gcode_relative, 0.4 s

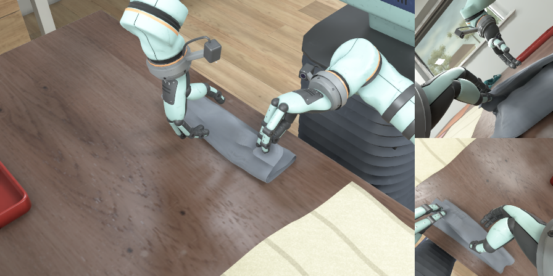R 566 -1 79, -71 11 -69, 70 0 -72, 44, tips 13 11 104, 18 67 105, 3 68 105. L 535 91 59, 69 -7 -72, -72 0 -70, 0, tips 12 -31 105, 18 -40 105, 4 -40 106. Base. Camera 957 494 629, -44 -57 -69, -75 66 -6

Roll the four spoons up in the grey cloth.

T1 G91 G1 X10.0 Y28.8 Z-16.5 A0.1 B4.6 C-0.3 S44.4
T2 G91 G1 X0.8 Y-0.2 Z0.5
